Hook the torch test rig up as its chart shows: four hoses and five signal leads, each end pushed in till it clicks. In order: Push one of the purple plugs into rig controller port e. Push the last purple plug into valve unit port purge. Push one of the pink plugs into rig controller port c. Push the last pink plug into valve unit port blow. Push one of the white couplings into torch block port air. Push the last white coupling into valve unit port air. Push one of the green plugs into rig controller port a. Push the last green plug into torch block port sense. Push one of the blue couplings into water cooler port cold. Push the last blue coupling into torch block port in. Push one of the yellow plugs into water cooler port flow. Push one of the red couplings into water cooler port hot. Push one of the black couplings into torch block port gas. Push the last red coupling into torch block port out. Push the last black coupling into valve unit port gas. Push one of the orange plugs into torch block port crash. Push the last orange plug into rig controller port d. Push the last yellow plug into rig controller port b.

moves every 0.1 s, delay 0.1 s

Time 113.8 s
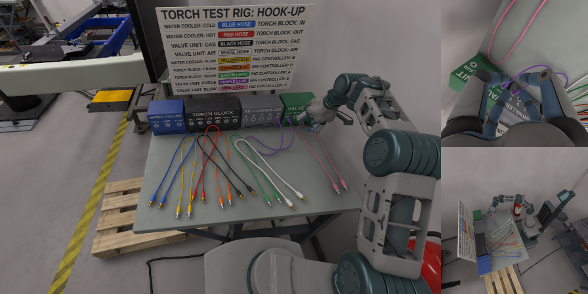C549 R594632407495593537401501484034t500474658i526500658m500526657r474500658e588569311 E494549

R511499470484467488500
R511499470484466490500
R511500470483465493500e504508508
R511501471483465495500e506520510
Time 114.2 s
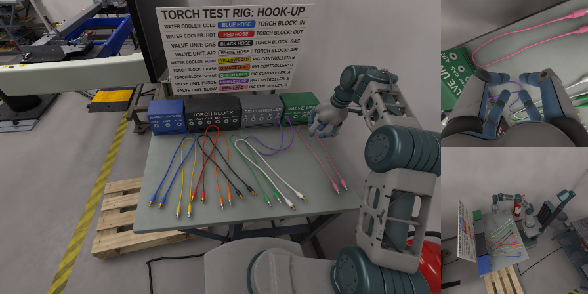C549 R599631393498599515422507438034t500474658i526500658m500526657r474500658e589568312 E494549

R512504471483466497500e509524512
R512505470483465499500e510515511
R512506470482465501500e510504512
R511506471482466503500e510494513
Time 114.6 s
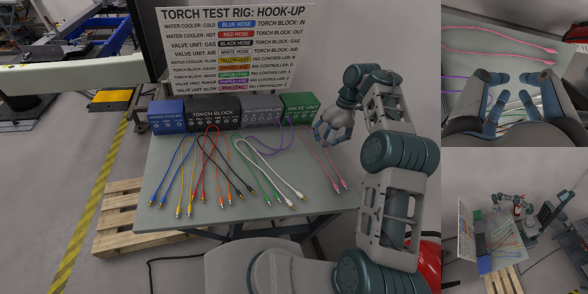C549 R604632380501600491462492408034t500474658i526500658m500526657r474500658e592575316 E494549

R511508471482466505500e510490514
R512509471482466508500e510490517
R512510471481467510500e508492520
R511511472481468512500e506495521
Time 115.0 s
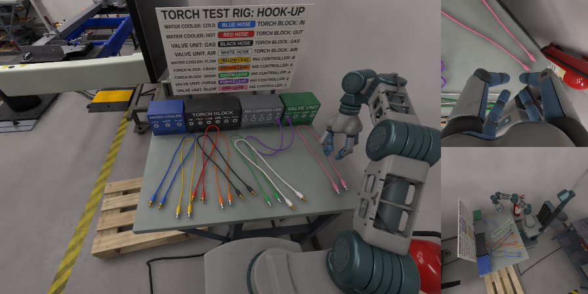C549 R609636367504594467511466406034t500474658i526500658m500526657r474500658e596572322 E494549

R510513472481469513500e505501519
R510514472481470515500e506506520
R511518473481471516500e506509523
R510524474483475516500e508513523
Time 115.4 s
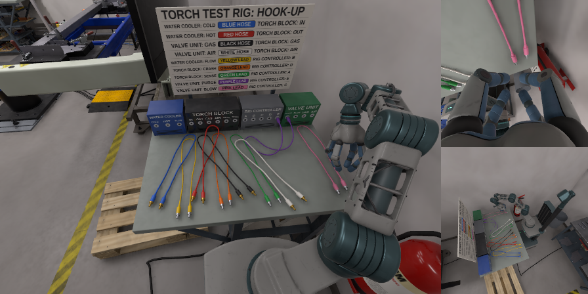C549 R614641355507583445556451433034t500474658i526500658m500526657r474500658e599572329 E494549

R509527477486481513500e510519518
R506526483492490508500e511522509
R503521491497496503500e508518502
R501511496e504510499
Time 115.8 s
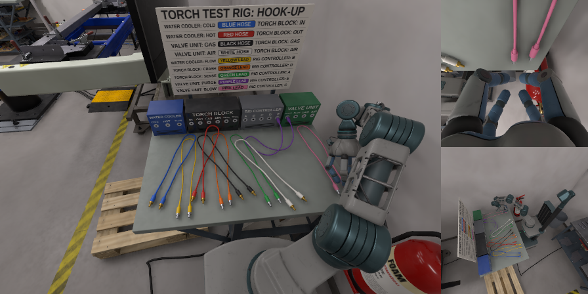C549 R618651346508575434577453456034t500474658i526500658m500526657r474500658e603579336 E494549

R500503499
hold
hold
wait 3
R499506503500501500500
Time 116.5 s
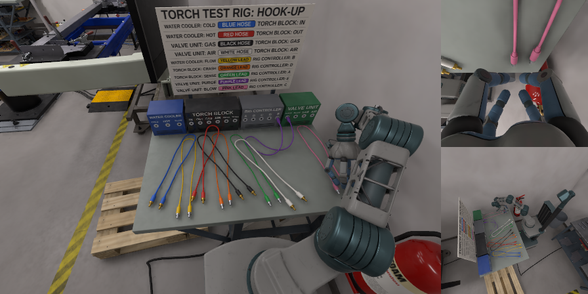C549 R618653346509574434577453457034t500474658i526500658m500526657r474500658e604582336 E494549

R499512506500502500500e502511503
R499517508499503500500e503517505
R500518506500503500500e504518504
R499517504e503516502
